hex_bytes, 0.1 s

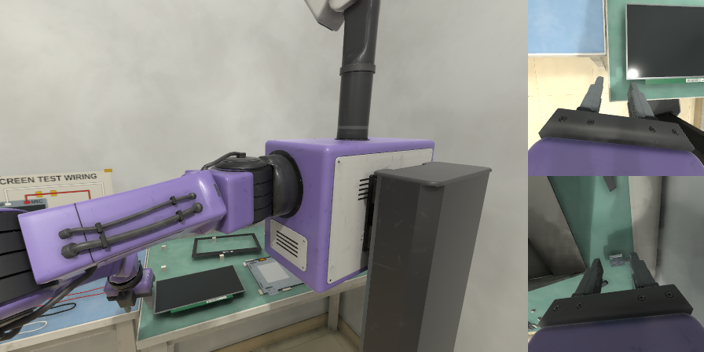R 516 492 1169, 0 100 -1, 92 0 38, 50. L -324 463 552, -8 91 42, 98 0 19, 44. Base. Camera 538, 0 21 98, 100 -1 0

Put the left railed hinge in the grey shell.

7FF7FF80A800800800782800800800800800800879800800800
